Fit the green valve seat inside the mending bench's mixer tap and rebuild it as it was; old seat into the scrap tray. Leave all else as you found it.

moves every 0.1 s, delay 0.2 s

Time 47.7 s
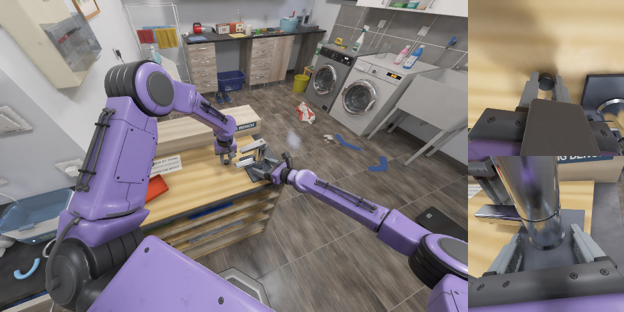C548 R533645363437539567573500569078e607593259 L493649369500600500599500517026e461536320 E526548

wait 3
L500503502
hold
hold
L501502502
hold
hold
L501502502499500500525
hold
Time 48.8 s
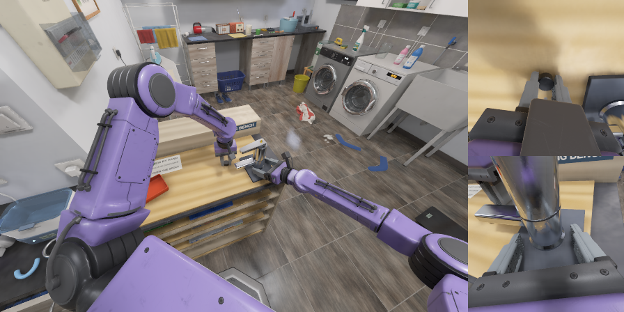C548 R533645363437539567573500569078e607593260 L493650369500600500599500517026e461536320 E526548

hold
L500502503
L500498503500502500500
L500491503500505500500
L501479503500510500500
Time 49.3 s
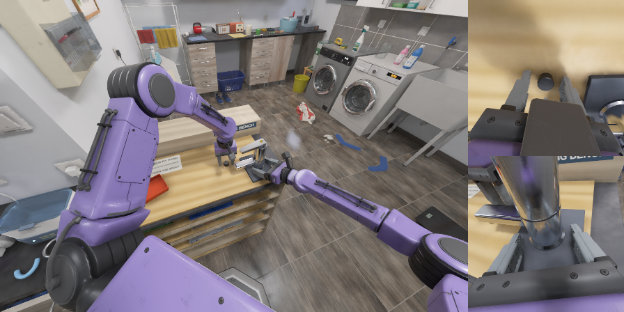C548 R533645363437539567573500569078e607593260 L493650369500600500599500517051e461536320 E526548

L502465502500516501500
L503454502500521501500
L505447502499525500500
L507444502499526500500
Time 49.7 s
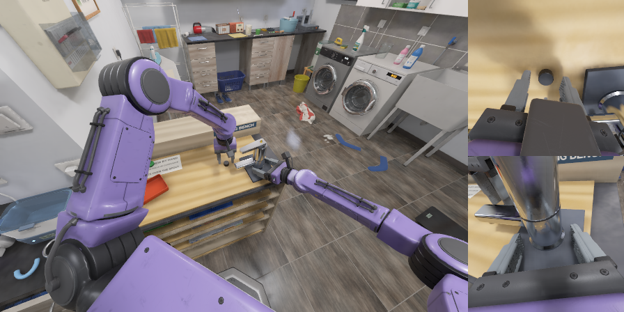C548 R533645363437539567573500569078e607593259 L494642369500600500600500505051e458531317 E526548

L509443502499527500500e479483486
L511443501499527500500e482485487
L514444501499527501500e486488489
L517446500499526501500
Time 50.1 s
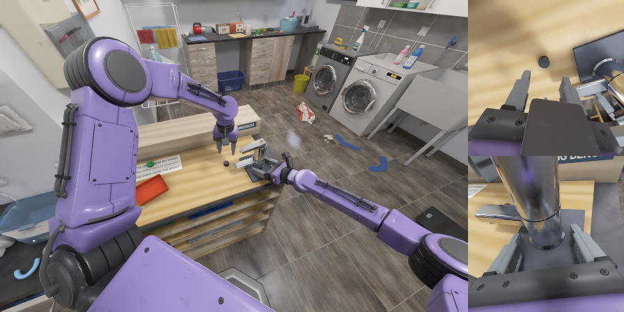C548 R533645363437539567573500569078e607593260 L496624369500600500597500477051e452525312 E526548

L522447499499526501500
L527450498499526500500
L533454497499527500500
L540463496500527500500
